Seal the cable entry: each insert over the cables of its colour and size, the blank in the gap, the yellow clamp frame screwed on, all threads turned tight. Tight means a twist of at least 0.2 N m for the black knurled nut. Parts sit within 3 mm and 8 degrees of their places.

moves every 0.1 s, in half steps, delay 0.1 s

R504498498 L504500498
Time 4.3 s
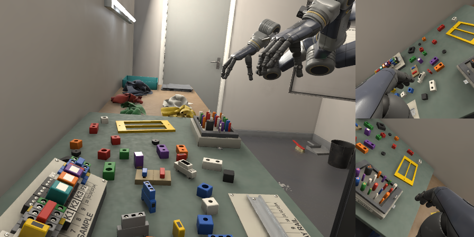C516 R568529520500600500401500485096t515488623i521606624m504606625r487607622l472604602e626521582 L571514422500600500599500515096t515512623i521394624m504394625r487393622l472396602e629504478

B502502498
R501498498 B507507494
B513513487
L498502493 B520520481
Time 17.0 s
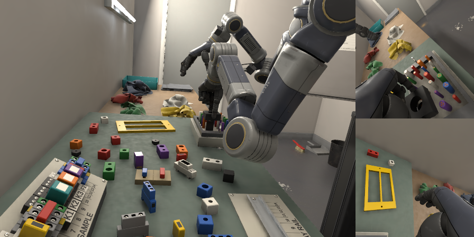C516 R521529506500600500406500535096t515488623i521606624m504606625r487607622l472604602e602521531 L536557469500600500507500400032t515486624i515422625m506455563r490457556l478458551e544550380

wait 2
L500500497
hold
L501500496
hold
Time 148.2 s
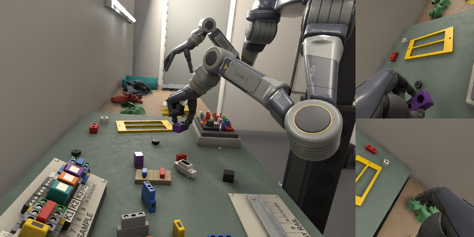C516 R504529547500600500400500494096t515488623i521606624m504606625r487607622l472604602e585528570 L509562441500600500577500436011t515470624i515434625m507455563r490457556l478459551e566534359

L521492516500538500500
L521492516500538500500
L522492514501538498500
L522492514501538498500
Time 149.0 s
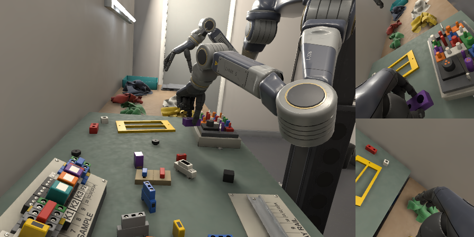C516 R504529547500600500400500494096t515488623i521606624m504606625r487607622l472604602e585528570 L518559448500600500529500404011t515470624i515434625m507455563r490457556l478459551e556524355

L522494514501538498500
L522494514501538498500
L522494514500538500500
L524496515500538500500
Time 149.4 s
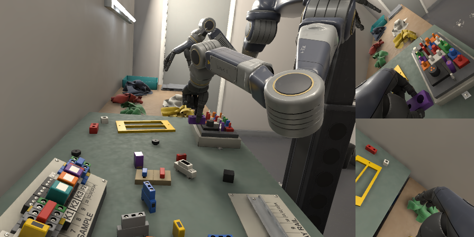C516 R504529547500600500400500494096t515488623i521606624m504606625r487607622l472604602e585528570 L522558451500600500500500400011t515470624i515434625m507455563r490457556l478459551e550522357

L522496517500538500500
L522496514500538500500
L522496514500538500500
L522496514500536500500
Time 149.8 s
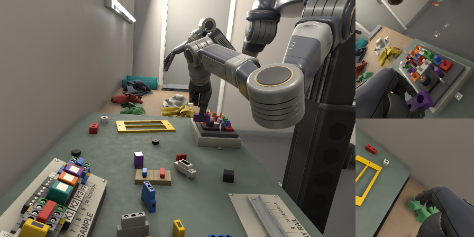C516 R504529547500600500400500494096t515488623i521606624m504606625r487607622l472604602e585528570 L526557454500600500475500403011t515470624i515434625m507455563r490457556l478459551e545520360

L524496515500538500500e466486525
L524496515500538500500t501479493e465486526
L522498514500538500500e467490530
L522498514500538500500e469492532
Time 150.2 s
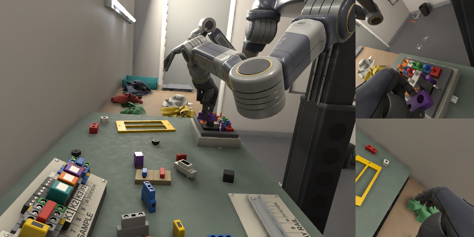C516 R504529547500600500400500494096t515488623i521606624m504606625r487607622l472604602e585528570 L531556458500600500445500416011t515470624i515434625m507455563r490457556l478459551e536518367

L524498515500538500500e469490534
L524498515500538500500e470490537
L522498514500538500500e471492538
L522498514501538498500e473492540
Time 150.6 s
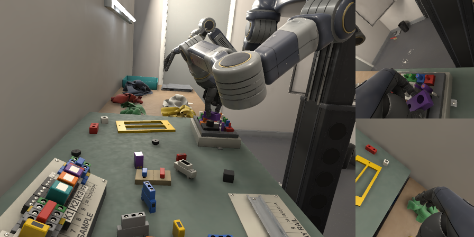C516 R504529547500600500400500494096t515488623i521606624m504606625r487607622l472604602e585528570 L536556462500600500423500436011t514470624i515434625m507455563r490457556l478459551e529515375

L521498516501536498500e473490542
L522500514500536500500
L523500512500538500500
L520500513500538500500
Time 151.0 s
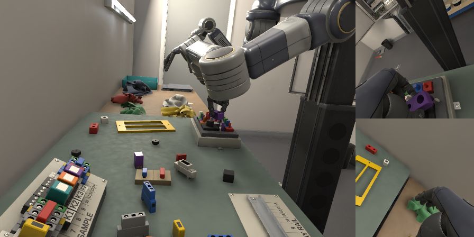C516 R504529547500600500400500494096t515488623i521606624m504606625r487607622l472604602e585528570 L540556465501600500410500457011t514470624i515434625m507455563r490457556l478459551e525514382

L519500512502538501500
L517500510502536501500e477476540
L517504510500528500500e481476536
L518508509500518500500e490490527
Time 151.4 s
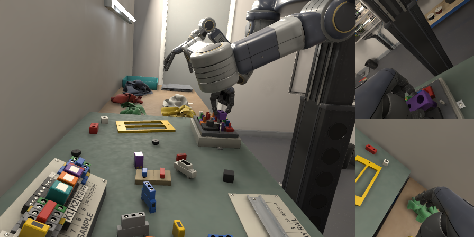C516 R504529547500600500400500494096t515488623i521606624m504606625r487607622l472604602e585528570 L544556468500600500401500487011t514470624i515434625m507455563r490457556l478459551e520510394

L514506505500510500500
hold
hold
hold
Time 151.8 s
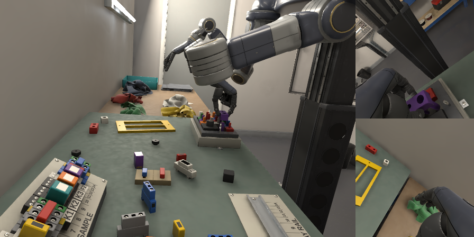C516 R504529547500600500400500494096t515488623i521606624m504606625r487607622l472604602e585528570 L546557469500600500400500493011t514470624i515434625m507455563r490457556l478459551e520510396

L499508494
L498518493
L499522494
L502520497t501484495i503516495
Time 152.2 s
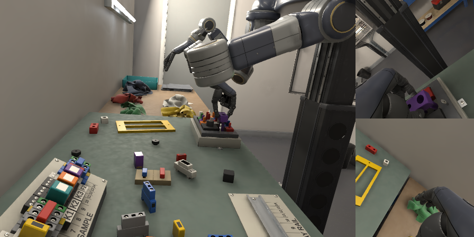C516 R504529547500600500400500494096t515488623i521606624m504606625r487607622l472604602e585528570 L545560468501600500400500493011t514470624i515434625m507455563r490457556l478459551e520511395

L501512498t500495499i501506499
Lt500501500i500499500
Lt500502500i500498500
Lt500503500i500497500
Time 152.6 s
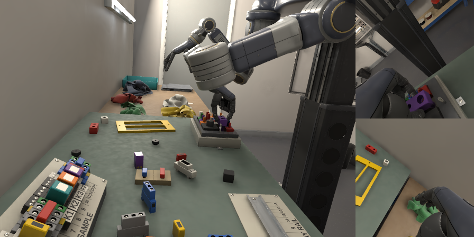C516 R504529547500600500400500494096t515488623i521606624m504606625r487607622l472604602e585528570 L545562469500600500400500493013t514472625i515432626m507455563r490457556l478459551e521512395

Lt500504500i500496500
Lt501506500i500495500m500501505r500502504l500501502
Li500498500m500500506l500502505
Lm500500506r500502507l500501504
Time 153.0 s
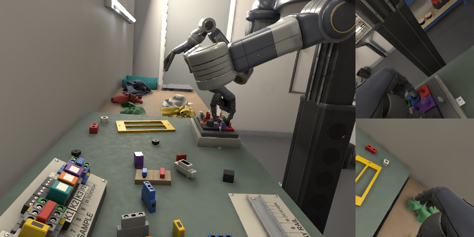C516 R504529547500600500400500494096t515488623i521606624m504606625r487607622l472604602e585528570 L545562468500600500400500493019t514476624i515428626m507456566r490458557l478459552e521512395

Lt500504500m500500506r500500504
Lt500504500m500501505r500500502l501500502
Lm500500502r500500502
Lt500505501m499500502l500500502
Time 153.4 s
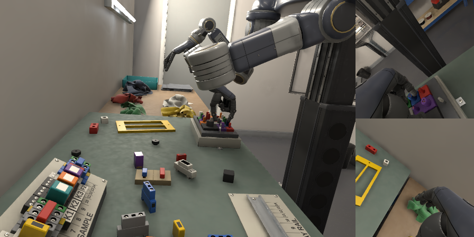C516 R504529547500600500400500494096t515488623i521606624m504606625r487607622l472604602e585528570 L545562468500600500400500493020t515477624i515428626m507457573r490459563l479460557e521512395

Lr500500502l500500502
Lr500500502
Lm500500501
Ri499500500m500493500r500499500 Lt500506500r500501501l500500501
Ri497500500m500467494r500480501l501492504 Lr500501501
Ri495500500m501444473r501448487l503463506 Ll501501501
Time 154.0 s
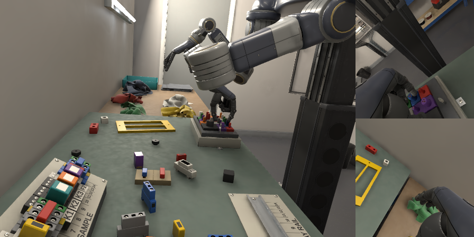C516 R504529547500600500400500494096t515488623i521606624m504602625r487606622l472604602e585528570 L545562469500600500400500493020t515477624i515428626m506457574r490459566l478460559e521512395

Ri495500500m502448456r502437457l507439486
Rm502471460r502456447l507445457 Lt500506501
Rm501491477r502484459l505472452 Lt500507501
Rr501498486l501496471
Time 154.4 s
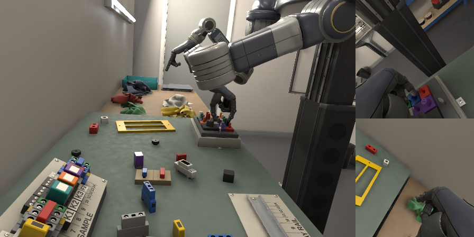C516 R504529547500600500400500494072t515488623i516605624m506545585r489541585l478543590e585528570 L545562469500600500400500493021t515478624i515428626m506457574r490460566l479461560e521512395

Rm500499494r500500498l500501491
Rr500500498l500500498
Rt500502500i500496501m500500497r500501496l500500498 Lt500507501
R489506484t500510502i500485502 L499490492500494500500
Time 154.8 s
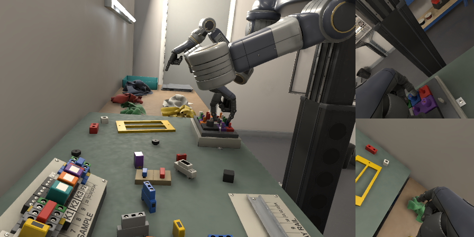C516 R504529547500600500400500494072t515488623i515605624m506543575r490540569l479539561e585528570 L546562469500600500400500493021t515478624i515428626m506457574r490460566l479461560e521512395

R471516466500498500500t500513501i500483501 L498474483500488500500
R452526447t500515501i500486501 L497472468500480500500t500504501
R441530436500496500500t500511500i500489500 L498480453500470500500t500497500
R438532429502496501500t500512500i500488500 L498486446500464500500t500495500e530502420
